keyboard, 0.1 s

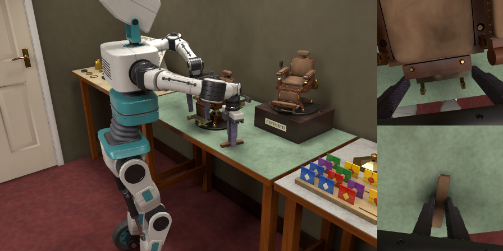R 173 740 1487, -1 100 0, 34 0 -94, 21. L 28 673 1700, 5 100 3, 58 -1 -81, 128. Base. Camera 753, -1 40 92, 100 4 0

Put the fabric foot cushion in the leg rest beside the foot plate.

R> r4 x21 L> r17
